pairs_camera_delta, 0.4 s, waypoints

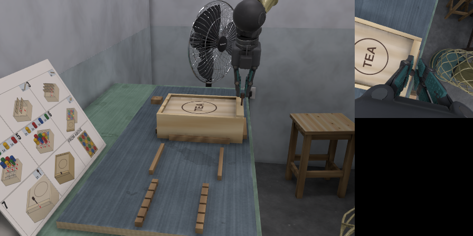R 204 -93 1047, 4 79 61, 99 6 -15, 13. Base. Camera 469, -1 -92 -38

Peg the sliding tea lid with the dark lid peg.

position x=+0 y=+6 z=+3 rotation rx=+0.8 ry=+0.0 rz=-0.1 grip=-13 | base forward=+0 left=+0 turn_left=+0.0
